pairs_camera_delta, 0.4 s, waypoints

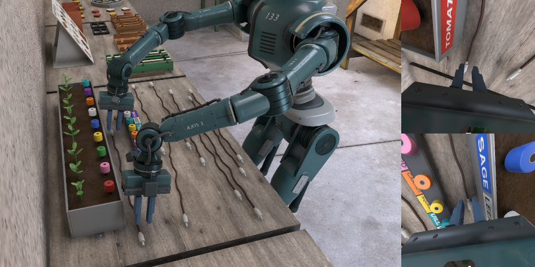R -298 -24 1414, -19 87 45, -93 -2 -37, 19. L -141 209 1016, -11 96 26, 92 1 38, 19. Base. Camera 744, 0 -86 -51

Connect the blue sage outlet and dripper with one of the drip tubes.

R: position x=+0 y=+3 z=+2 rotation rx=-0.1 ry=-0.1 rz=+0.2 | L: position x=+0 y=+3 z=+2 rotation rx=-0.1 ry=-0.1 rz=+0.1 | base forward=+0 left=+0 turn_left=+0.0
